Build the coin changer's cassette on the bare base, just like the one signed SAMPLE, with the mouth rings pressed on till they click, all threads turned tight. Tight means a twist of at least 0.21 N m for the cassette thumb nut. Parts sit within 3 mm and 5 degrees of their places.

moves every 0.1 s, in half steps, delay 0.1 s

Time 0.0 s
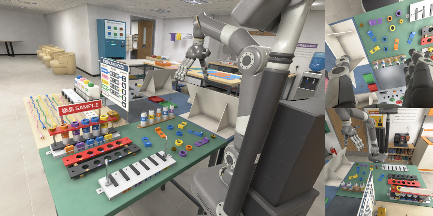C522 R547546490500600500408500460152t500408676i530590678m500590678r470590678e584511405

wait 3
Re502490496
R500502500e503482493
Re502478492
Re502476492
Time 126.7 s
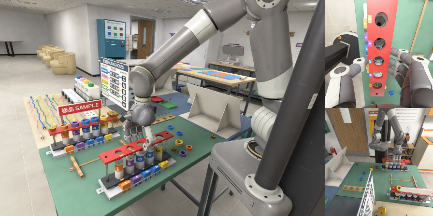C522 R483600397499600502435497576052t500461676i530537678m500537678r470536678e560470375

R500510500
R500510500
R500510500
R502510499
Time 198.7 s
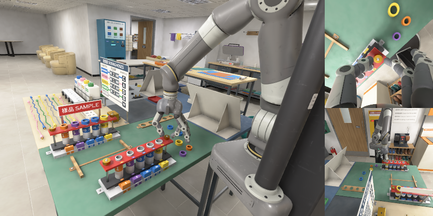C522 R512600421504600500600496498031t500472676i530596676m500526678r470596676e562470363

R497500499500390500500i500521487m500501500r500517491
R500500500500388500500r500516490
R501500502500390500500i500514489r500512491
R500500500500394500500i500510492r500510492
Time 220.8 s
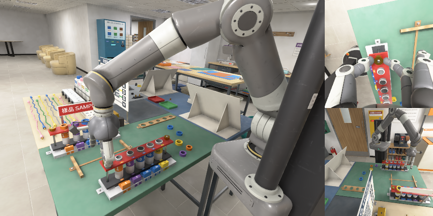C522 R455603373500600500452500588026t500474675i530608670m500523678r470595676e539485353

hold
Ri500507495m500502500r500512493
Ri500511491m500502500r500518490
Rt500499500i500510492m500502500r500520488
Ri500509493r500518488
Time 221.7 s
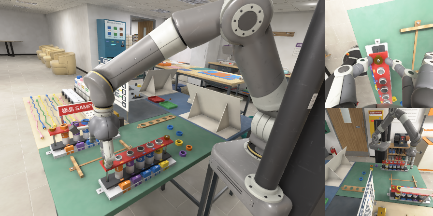C522 R455602373500600500453500588033t500471675i530622659m500527678r470623659e539485353

hold
Ri500503497
R502496499i500504496
R502492499
R500486500t500491500m500509500
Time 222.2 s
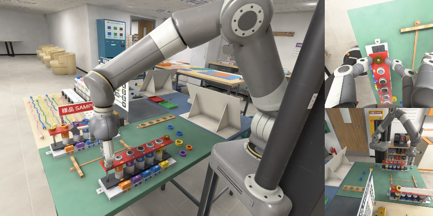C522 R456602373500600500453500588033t500471675i530622660m500527678r470624657e540484353

R500480500i500503497
R506478513500502500500
R518476534500506500500
R531482558500512500500
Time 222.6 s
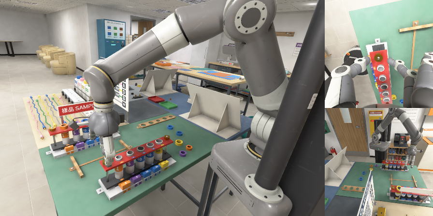C522 R456598374500600500453500588049t500463676i530621660m500535678r470624657e541483354

R544490581500516500500i500503497
R552498593499518498500e516484528
R554504601499518498500e512488528
R556510602500518500500i500503497
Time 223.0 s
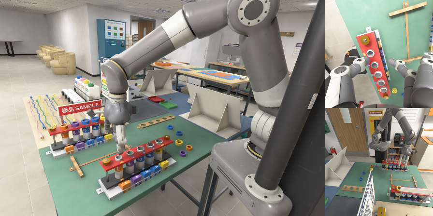C522 R465596391500600500464500593051t500462676i530620661m500536678r470624657e545479360

R556512602500520500500
R557514604502520499500i500503497
R556516602502518499500i500503497
R556518602502518499500i500506494
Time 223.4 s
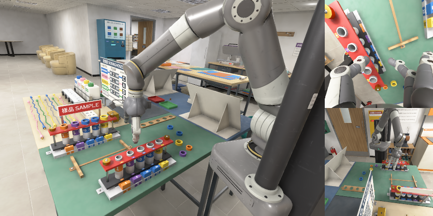C522 R477599414500600499478500598051t500462676i530618663m500536678r470624657e547477368

R557520604500520500500
R556520602500520500500e484512537
R554520601502520499500
R554520601502518499500
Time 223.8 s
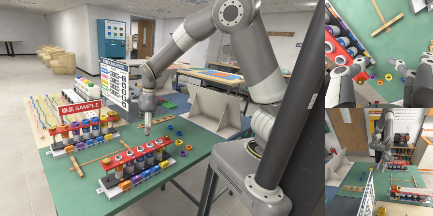C522 R489603437500600499492501600051t500462676i530619662m500536678r470624657e544479377

R556522602501518502500
R556524602501520502500
R554524601502520499500
R553522602502518499500
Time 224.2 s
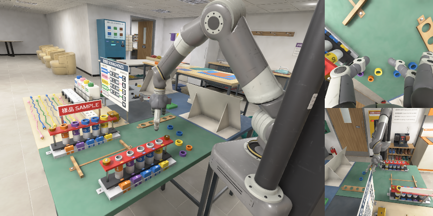C522 R501608460500600499507501600051t500462676i530619662m500536678r470624657e540483389

R554524601501518502500
R555524598501520502500
R554524596503520501500e487538564
R547522589503516501500e489538560
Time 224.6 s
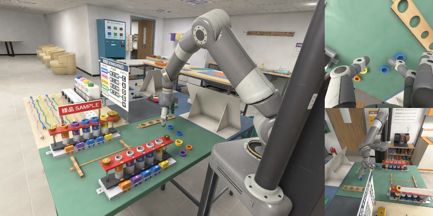C522 R513613482500600499522501598051t500462676i530619662m500536678r470624657e537490404

R540520575502514499500
R531520554503510501500
R519520533501506502500
R508516516
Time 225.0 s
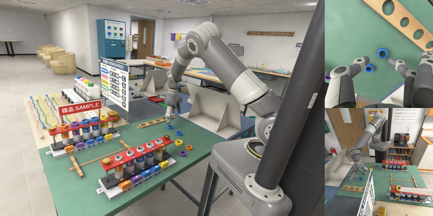C522 R522618499500600499532500595051t500462676i530619662m500536678r470624657e535498416

R502512506
R500506500
hold
R500500500
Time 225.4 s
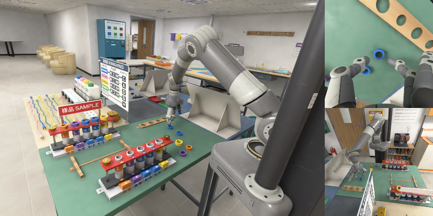C522 R523621501500600499533501594051t500462676i530619662m500536678r470624657e535500419

hold
hold
hold
R500514500
R500530500t500504500m500496500
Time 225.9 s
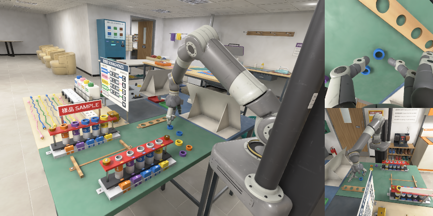C522 R523622502500600500533500594051t500462676i530619662m500536678r470624657e535500419

R500540500t500511500m500489500
R500540500t500503500i500505495m500495499r500499501
R500530500t500502500i500506495m500498500r500501499
R501516502t500504500m500496500
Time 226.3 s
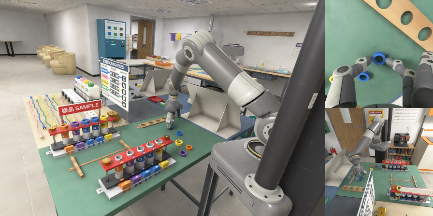C522 R523631501500600499533501594039t500467676i530619662m500529678r470624658e533505422

Rr500501499
Rt500501500
R499500498t500504499i500499500m500493498r500498502
Rt500509497i500495504m500485495r500493506
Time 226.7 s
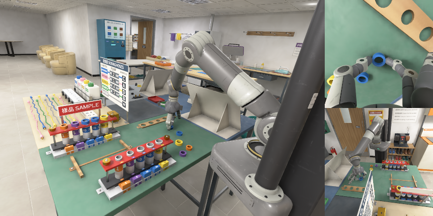C522 R523631502500600500533500594036t500469676i530624657m500528678r470625657e533505422

Rt500513496i500493506m500480493
Ri500492506r500492506
R500494500t500514496i500492506m500480493r500492506
R501484497i500492506r500492506
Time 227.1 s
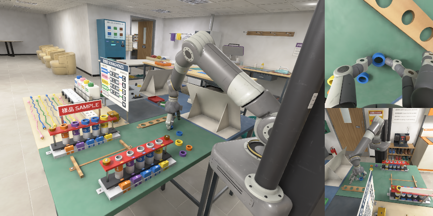C522 R523631501500600500533500594033t500470675i530614665m500526677r470615664e533505422

R493474483502498499500i500492505r500492505
R485466459502492499500i500492505r500492505
R475462433500486500500i500492505r500492505
R466458412500482500500i500492505r500492505
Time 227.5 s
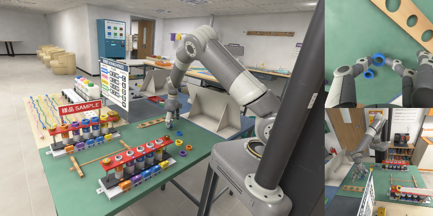C522 R520625495500600500529500596033t500470675i530606670m500527677r470607670e534500417

R460454399499480498500i500493504r500492504e510448417
R458454393499478498500e514450416
R457456392499476498500e524452420
R460456392497478499500i500498501r500496501e530456425
